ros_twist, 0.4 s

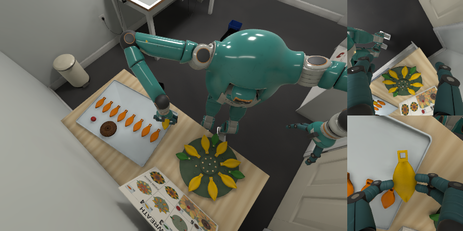R 294 -372 827, 0 0 -100, -9 100 0, 40, tips 0 -30 130, 12 26 130, -12 27 130. L 359 223 1059, 0 1 -100, 93 36 0, 126, tips 0 75 145, 12 -74 147, -12 -74 147. Base. Camera 640 -198 1711, -40 -14 -90, -24 97 -5

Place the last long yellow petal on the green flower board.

right_twist: {linear: {x: 0.083, y: 0.068, z: 0.017}, angular: {x: 0.00, y: 0.01, z: 2.06}}
right_gripper: {position: 0.025}
right_thumb: {thumb_x: 0.000, thumb_y: 0.000, thumb_z: 0.000}
right_index: {index_x: 0.000, index_y: 0.000, index_z: 0.000}
right_middle: {middle_x: 0.000, middle_y: 0.000, middle_z: 0.000}
left_twist: {linear: {x: 0.000, y: 0.000, z: 0.000}, angular: {x: 0.00, y: 0.00, z: 0.00}}
left_gripper: {position: 0.126}
left_thumb: {thumb_x: 0.000, thumb_y: 0.000, thumb_z: 0.000}
left_index: {index_x: 0.000, index_y: 0.000, index_z: 0.000}
left_middle: {middle_x: 0.000, middle_y: 0.000, middle_z: 0.000}
cmd_vel: {linear: {x: 0.000, y: 0.000}, angular: {z: 0.000}}
